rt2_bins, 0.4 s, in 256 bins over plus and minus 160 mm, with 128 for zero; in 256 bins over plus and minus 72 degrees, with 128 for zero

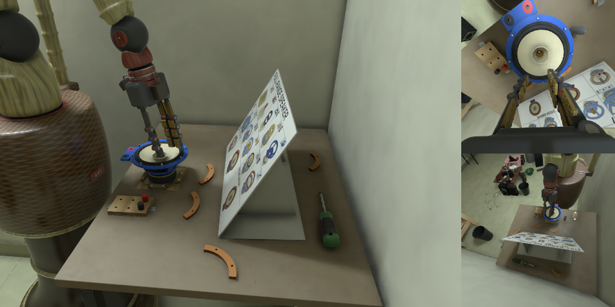R 433 12 124, 22 1 -98, 26 96 6, 45. Camera 828 -681 539, -26 83 -49, 95 30 -1

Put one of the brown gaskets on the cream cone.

0 165 101 124 134 141 72 206
